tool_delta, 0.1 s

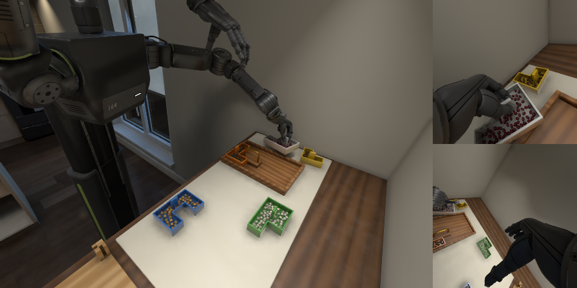R 22 81 501, 0 100 0, 95 0 -32, 81, tips 13 -10 103, 18 89 104, 3 90 105, -11 90 102, -24 88 86. L 326 439 738, 16 96 -25, -84 0 -54, 3, tips 12 -33 105, 20 -48 105, 5 -48 106, -8 -33 51, -16 -31 48. Base. Camera 534, 2 54 84, 100 -4 0

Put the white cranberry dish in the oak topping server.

R500500500 L528540505489498537497t503481492i498508497m499510496r500500500l501500500 B500500500
